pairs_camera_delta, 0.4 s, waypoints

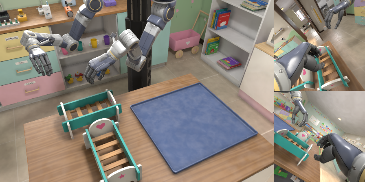R -417 -88 1060, 36 93 8, 43 -9 -90, 34, tips 16 22 125, 21 72 125, 4 71 126, -12 71 122, -27 74 109. L -190 -59 1018, -25 74 62, 88 -9 46, 29, tips 15 -25 124, 21 -69 125, 4 -69 125, -12 -69 122, -27 -71 109. Base. Camera 1609, -1 -77 -64

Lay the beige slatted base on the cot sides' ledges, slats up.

R: position x=-1 y=+1 z=+0 rotation rx=+0.2 ry=-0.1 rz=-0.1 grip=+1 thumb thumb_x=+0 thumb_y=+0 thumb_z=+0 index index_x=+0 index_y=+1 index_z=+1 middle middle_x=+0 middle_y=+0 middle_z=+0 ring ring_x=+0 ring_y=+0 ring_z=+0 little little_x=+0 little_y=+0 little_z=+0 | L: position x=+16 y=-24 z=+2 rotation rx=-1.7 ry=-3.3 rz=+3.3 grip=+1 thumb thumb_x=-1 thumb_y=-1 thumb_z=+0 index index_x=+0 index_y=+0 index_z=+0 middle middle_x=+0 middle_y=+1 middle_z=+0 ring ring_x=+0 ring_y=+0 ring_z=+0 little little_x=+0 little_y=-1 little_z=+0 | base forward=+0 left=+0 turn_left=+0.0
